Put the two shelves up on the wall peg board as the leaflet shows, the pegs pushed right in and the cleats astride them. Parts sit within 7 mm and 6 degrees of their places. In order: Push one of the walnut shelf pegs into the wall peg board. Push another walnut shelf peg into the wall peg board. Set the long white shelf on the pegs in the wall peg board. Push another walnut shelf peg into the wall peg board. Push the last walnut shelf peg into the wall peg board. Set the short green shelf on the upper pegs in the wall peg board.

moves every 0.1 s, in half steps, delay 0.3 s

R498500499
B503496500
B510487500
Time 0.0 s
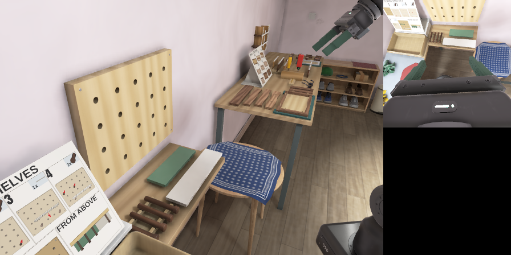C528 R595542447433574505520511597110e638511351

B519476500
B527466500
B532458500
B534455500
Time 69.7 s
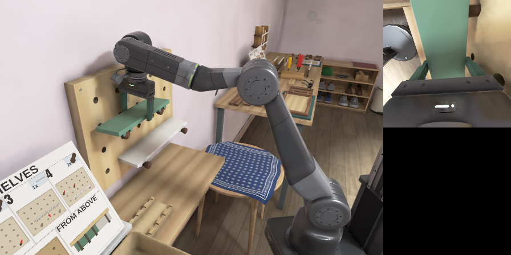C528 R456600453491600504411490544091e545555414

R503500500500500500511
hold
hold
hold
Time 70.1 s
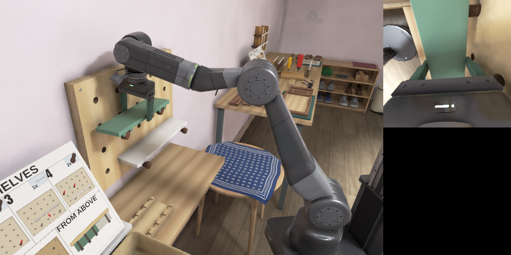C528 R456600453491600504411491544091e545555414

R504494498502500504500
R505488496508500513500
R505478496512500524500
R508470496515498533500
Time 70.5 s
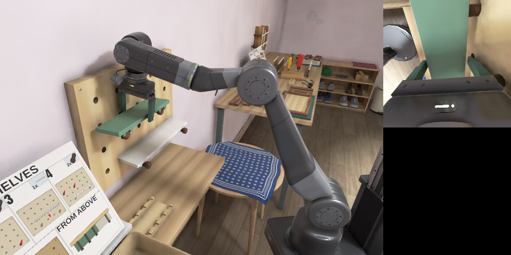C528 R456600453491600504411490544102e545555414

R507470497517498537500
R505472496518500540500
R504476498518500540500
R504478498517500537500
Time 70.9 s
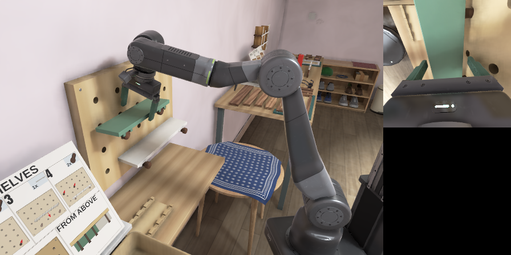C528 R457595453472595514414469541102e557548410

R498482499514500532500
R489490505511500523500
R481498509506500512500
R477504511503500507500
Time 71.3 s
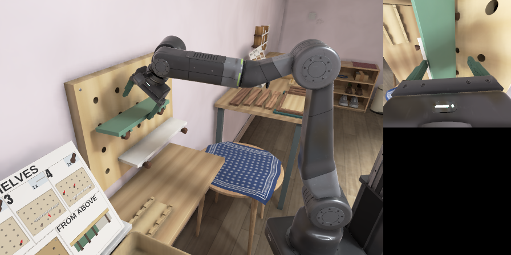C528 R457591453447581526427441535102e573541405

R483504510
hold
hold
hold
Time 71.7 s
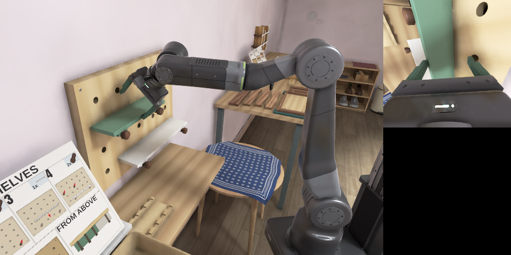C528 R453591455440574529433433532102e575540405

R520496490500500497500
R541492480496500492500
R563482471493500485500
R575474465491500479500
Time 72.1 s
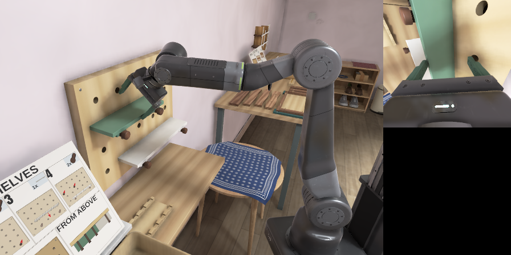C528 R453591455440575529433433532102e574541405

R579472463489500477500
R572472466491500479500
R557478472493500483500
R538486481494500488500
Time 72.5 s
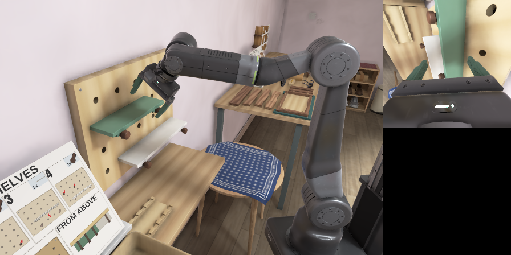C528 R469586447451584524425446537102e585538402

R521494491
R507498497500500497500
hold
hold
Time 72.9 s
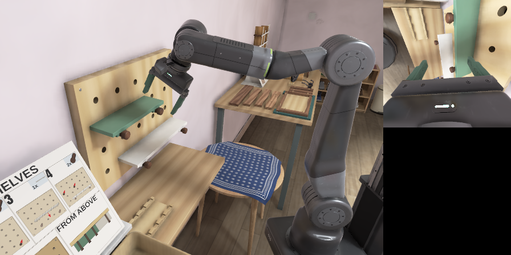C528 R477583443458589520420454539102e589537402

hold
hold
hold
R502500501
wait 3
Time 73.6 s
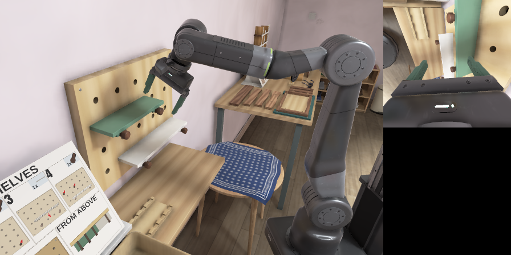C528 R478583443459589520420454539102e589537401

hold
hold
hold
hold
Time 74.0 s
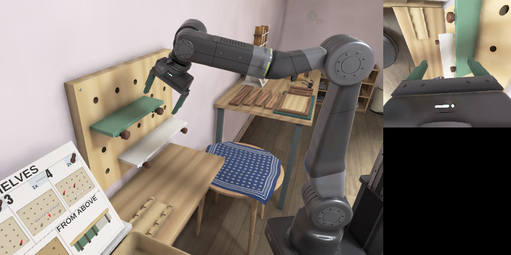C528 R478583443459589520420454539102e589537402

hold
hold
hold
hold
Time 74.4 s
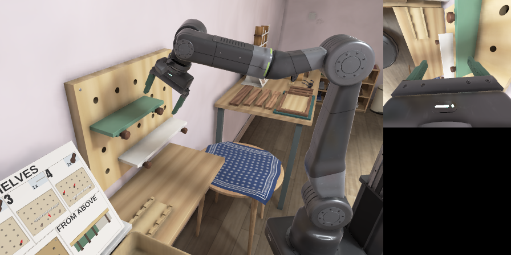C528 R478583443459589520420454539102e589537402

done
